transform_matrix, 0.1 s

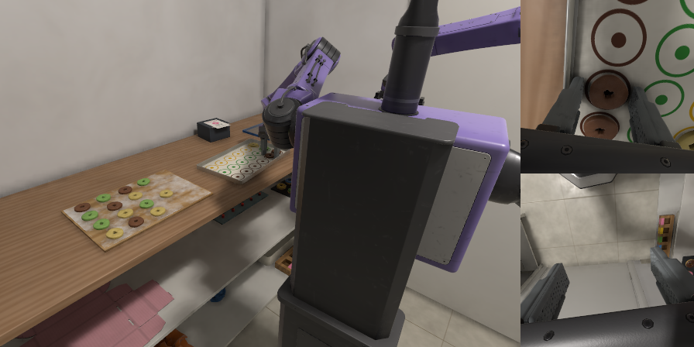R 355 56 267, 0 0 -100, 0 100 0, 94. L 452 526 19, 0 0 -100, -1 100 0, 53. Base. Camera -547 -98 534, 74 50 -46, 57 -82 2
right matrix: -1.000 0.000 0.000 0.355 0.000 1.000 0.000 0.056 0.000 0.000 -1.000 0.267; gripper: 0.094
left matrix: -1.000 -0.006 0.000 0.452 -0.006 1.000 -0.001 0.526 0.000 -0.001 -1.000 0.019; gripper: 0.053
base: 0.000 0.000 0.000

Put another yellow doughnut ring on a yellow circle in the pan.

left matrix: -1.000 -0.007 0.000 0.448 -0.007 1.000 0.000 0.527 0.000 0.000 -1.000 0.032
